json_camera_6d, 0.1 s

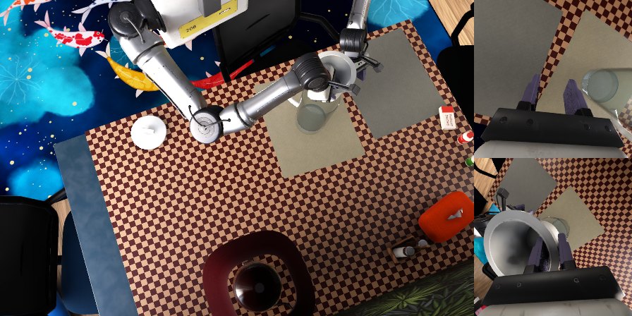R 275 -197 1227, 48 17 86, -21 98 -7, 20. L 433 -287 1514, 25 64 73, -82 54 -19, 42. Base. Camera 2297, 0 -27 -96
{"right": {"position": [0.275, -0.197, 1.227], "rotation": [0.852, 0.147, -0.503, -0.210, 0.975, -0.071], "gripper": 0.020}, "left": {"position": [0.433, -0.287, 1.514], "rotation": [0.511, 0.550, -0.661, -0.822, 0.538, -0.187], "gripper": 0.042}, "base": [0.000, 0.000, 0.000]}

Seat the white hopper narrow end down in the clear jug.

{"right": {"position": [0.275, -0.193, 1.243], "rotation": [0.856, 0.153, -0.495, -0.211, 0.975, -0.065], "gripper": 0.000}, "left": {"position": [0.433, -0.287, 1.514], "rotation": [0.511, 0.550, -0.661, -0.822, 0.538, -0.187], "gripper": 0.042}, "base": [0.000, 0.000, 0.000]}
